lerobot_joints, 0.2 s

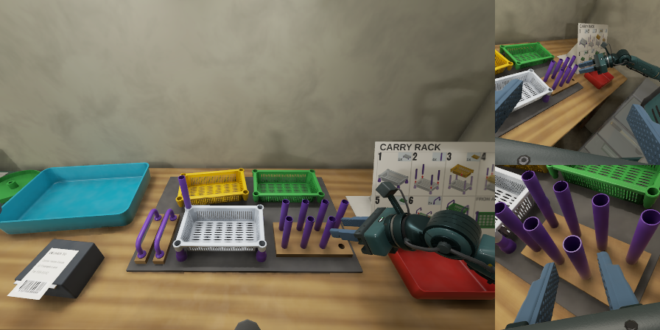R joints 8 67 -23 124 -117 43 0, 446 -234 919, 57 47 -67, 64 -77 1, 42. L joints -13 40 72 142 -48 89 -6, 236 273 1182, 49 -83 -25, -81 -55 22, 110. Torso joints 408. Base. Head 0 36. Camera 117 0 1352, 81 0 -59, 0 -100 0
{"right_j1.pos": 7.8, "right_j2.pos": 67.3, "right_j3.pos": -23.0, "right_j4.pos": 124.1, "right_j5.pos": -116.9, "right_j6.pos": 43.4, "right_j7.pos": -0.1, "right_grip.pos": 38, "left_j1.pos": -13.1, "left_j2.pos": 40.1, "left_j3.pos": 71.7, "left_j4.pos": 141.7, "left_j5.pos": -47.7, "left_j6.pos": 89.0, "left_j7.pos": -5.5, "left_grip.pos": 100, "t1.pos": 408.2, "forward.pos": 0.0, "left.pos": 0.0, "turn_left.pos": 0.0, "pan.pos": 0.0, "tilt.pos": 36.2}

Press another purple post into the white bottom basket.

{"right_j1.pos": 9.4, "right_j2.pos": 64.7, "right_j3.pos": -24.5, "right_j4.pos": 122.6, "right_j5.pos": -118.3, "right_j6.pos": 44.5, "right_j7.pos": -0.6, "right_grip.pos": 38, "left_j1.pos": -13.1, "left_j2.pos": 40.1, "left_j3.pos": 71.7, "left_j4.pos": 141.7, "left_j5.pos": -47.7, "left_j6.pos": 88.9, "left_j7.pos": -5.5, "left_grip.pos": 100, "t1.pos": 408.1, "forward.pos": -0.1, "left.pos": -0.1, "turn_left.pos": 0.0, "pan.pos": 0.1, "tilt.pos": 36.2}
